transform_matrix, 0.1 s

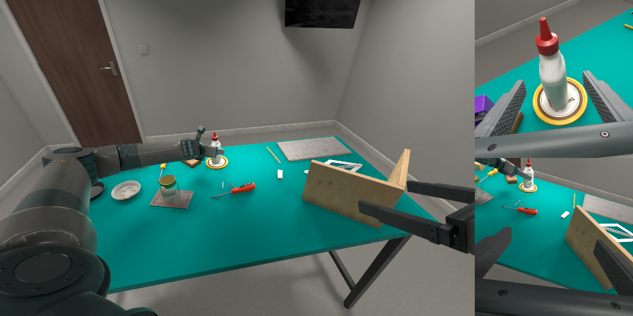R 544 -41 347, 49 72 -50, 83 -55 3, 128. L 756 623 99, 80 25 -54, 30 -95 0, 88. Camera 128 52 652, 67 46 -58, 56 -83 0
right matrix: 0.251 0.834 0.491 0.544 0.430 -0.550 0.715 -0.041 0.867 0.032 -0.497 0.347; gripper: 0.128
left matrix: 0.516 0.299 0.803 0.756 0.163 -0.954 0.251 0.623 0.841 0.001 -0.541 0.099; gripper: 0.088

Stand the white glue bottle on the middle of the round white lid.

right matrix: 0.250 0.834 0.492 0.544 0.430 -0.551 0.715 -0.042 0.868 0.032 -0.496 0.347
left matrix: 0.517 0.297 0.802 0.717 0.162 -0.955 0.249 0.611 0.840 0.002 -0.542 0.126
